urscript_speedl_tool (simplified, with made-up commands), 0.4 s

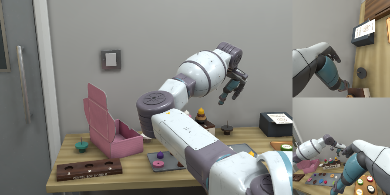R 529 350 1127, -77 62 14, -7 -29 95, 119, tips 21 -14 152, 30 130 154, 6 130 155. L 341 493 1494, -26 93 27, -72 -1 -70, 50, tips 22 -10 153, 22 -105 155, 8 -55 93. Base. Camera 660, -1 31 95, 100 2 0

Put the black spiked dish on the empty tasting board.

right: speedl(in_tool([0.000, 0.000, 0.000, 0.00, 0.00, 0.00]), a=5)
right: rq_move(0)
right: set_thumb([0.000, 0.000, 0.000])
right: set_index([0.000, 0.000, 0.000])
right: set_middle([0.000, 0.000, 0.000])
left: speedl(in_tool([0.064, -0.003, 0.165, 0.00, 0.00, 0.00]), a=5)
left: rq_move(148)
left: set_thumb([0.000, 0.000, 0.000])
left: set_index([0.000, 0.000, 0.000])
left: set_middle([0.000, 0.000, 0.000])
set_base([0.000, 0.000, 0.000])
